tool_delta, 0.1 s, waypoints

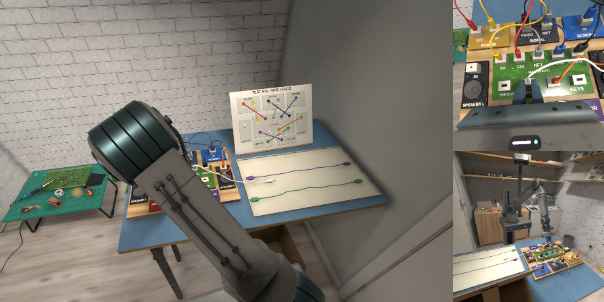R -206 674 553, -11 82 56, 98 0 19, 11. Base. Head -16 43. Camera 1550, 0 68 73, 100 0 0

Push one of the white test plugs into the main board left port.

R495500508500502500489 B500500500 E501500
